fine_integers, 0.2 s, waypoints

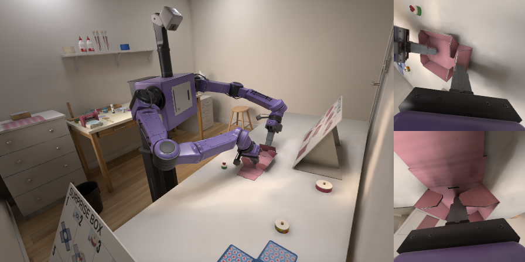R 523 -28 20, 26 50 -82, -95 27 -14, 0. L 562 111 57, -14 -56 -82, 21 79 -57, 0. Camera 666 -903 552, -43 82 -37, 90 43 -9
52328,-2785,2040,-15936,20178,3262,0,56177,11137,5676,-3685,-29055,9151,0

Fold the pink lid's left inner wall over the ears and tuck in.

52425,-2865,1317,-16035,20253,3227,48,57274,14938,2750,-3641,-29023,9143,22
